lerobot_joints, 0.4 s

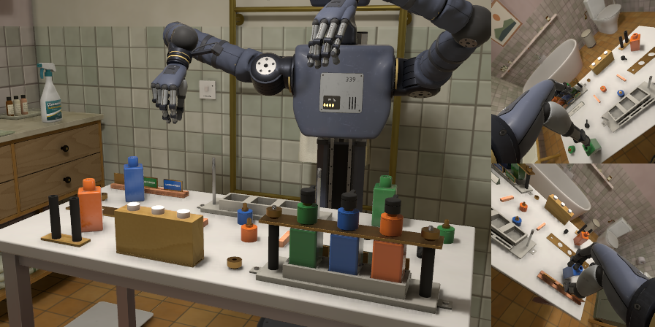R joints 34 113 -23 127 91 -57 38, 411 -408 1057, 0 0 -100, 100 -10 0, 30, tips 15 23 124, 24 68 125, 6 69 126, -10 41 66, -22 39 59. L joints 116 17 -77 84 85 -88 49, 545 -18 1213, 0 -1 -100, -94 34 0, 96, tips 15 12 123, 21 -106 124, 4 -106 125, -13 -107 122, -28 -104 102. Torso joints 643. Base. Camera 1753 72 1277, -95 -21 -24, -21 98 0
{"right_j1.pos": 33.8, "right_j2.pos": 112.8, "right_j3.pos": -23.3, "right_j4.pos": 127.4, "right_j5.pos": 90.5, "right_j6.pos": -57.4, "right_j7.pos": 38.3, "right_grip.pos": 31, "right_thumb_x.pos": 15.1, "right_thumb_y.pos": 23.1, "right_thumb_z.pos": 124.3, "right_index_x.pos": 23.8, "right_index_y.pos": 67.6, "right_index_z.pos": 125.4, "right_middle_x.pos": 6.4, "right_middle_y.pos": 69.0, "right_middle_z.pos": 125.5, "right_ring_x.pos": -9.5, "right_ring_y.pos": 40.5, "right_ring_z.pos": 66.1, "right_little_x.pos": -21.7, "right_little_y.pos": 39.1, "right_little_z.pos": 59.4, "left_j1.pos": 115.5, "left_j2.pos": 17.1, "left_j3.pos": -76.9, "left_j4.pos": 84.1, "left_j5.pos": 84.6, "left_j6.pos": -87.9, "left_j7.pos": 49.2, "left_grip.pos": 100, "left_thumb_x.pos": 15.1, "left_thumb_y.pos": 12.0, "left_thumb_z.pos": 123.1, "left_index_x.pos": 21.1, "left_index_y.pos": -105.7, "left_index_z.pos": 124.2, "left_middle_x.pos": 4.0, "left_middle_y.pos": -106.2, "left_middle_z.pos": 125.3, "left_ring_x.pos": -12.5, "left_ring_y.pos": -106.9, "left_ring_z.pos": 121.6, "left_little_x.pos": -28.2, "left_little_y.pos": -104.4, "left_little_z.pos": 102.2, "t1.pos": 643.1, "forward.pos": 0.0, "left.pos": 0.0, "turn_left.pos": 0.0}

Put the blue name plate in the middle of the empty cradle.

{"right_j1.pos": 27.6, "right_j2.pos": 106.8, "right_j3.pos": -32.2, "right_j4.pos": 129.6, "right_j5.pos": 70.3, "right_j6.pos": -51.2, "right_j7.pos": 52.1, "right_grip.pos": 22, "right_thumb_x.pos": 15.6, "right_thumb_y.pos": 32.0, "right_thumb_z.pos": 122.9, "right_index_x.pos": 23.4, "right_index_y.pos": 61.7, "right_index_z.pos": 124.5, "right_middle_x.pos": 6.4, "right_middle_y.pos": 63.8, "right_middle_z.pos": 124.5, "right_ring_x.pos": -9.5, "right_ring_y.pos": 40.6, "right_ring_z.pos": 65.0, "right_little_x.pos": -21.1, "right_little_y.pos": 39.1, "right_little_z.pos": 58.9, "left_j1.pos": 115.5, "left_j2.pos": 17.0, "left_j3.pos": -76.9, "left_j4.pos": 84.0, "left_j5.pos": 84.6, "left_j6.pos": -87.9, "left_j7.pos": 49.2, "left_grip.pos": 100, "left_thumb_x.pos": 15.0, "left_thumb_y.pos": 12.0, "left_thumb_z.pos": 123.1, "left_index_x.pos": 21.1, "left_index_y.pos": -105.7, "left_index_z.pos": 124.2, "left_middle_x.pos": 3.9, "left_middle_y.pos": -106.2, "left_middle_z.pos": 125.3, "left_ring_x.pos": -12.6, "left_ring_y.pos": -106.9, "left_ring_z.pos": 121.5, "left_little_x.pos": -28.2, "left_little_y.pos": -104.4, "left_little_z.pos": 102.2, "t1.pos": 643.0, "forward.pos": 0.0, "left.pos": 0.0, "turn_left.pos": 0.0}
